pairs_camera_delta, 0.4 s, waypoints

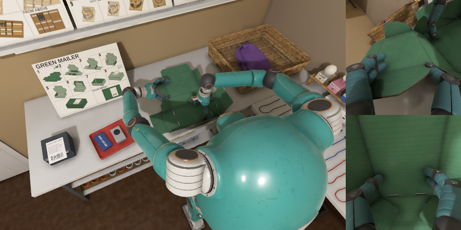R 155 -29 1131, -3 56 83, -35 -78 51, 92, tips 0 -54 145, 12 51 146, -12 60 146. L -27 -151 1148, 85 -18 49, 23 97 -5, 72, tips 0 45 145, 12 -45 147, -12 -45 146. Base. Camera 936, 2 -56 -83

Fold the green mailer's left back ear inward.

R: position x=+2 y=+11 z=+11 rotation rx=-0.7 ry=+0.4 rz=-0.4 grip=+3 thumb thumb_x=+0 thumb_y=-2 thumb_z=+1 index index_x=+0 index_y=+3 index_z=+1 middle middle_x=+0 middle_y=-1 middle_z=+0 | L: position x=+2 y=+1 z=+9 rotation rx=-10.2 ry=+2.7 rz=-5.3 grip=+1 thumb thumb_x=+0 thumb_y=+1 thumb_z=+0 index index_x=+0 index_y=+0 index_z=+0 middle middle_x=+0 middle_y=+0 middle_z=+0 | base forward=+0 left=+0 turn_left=+0.0
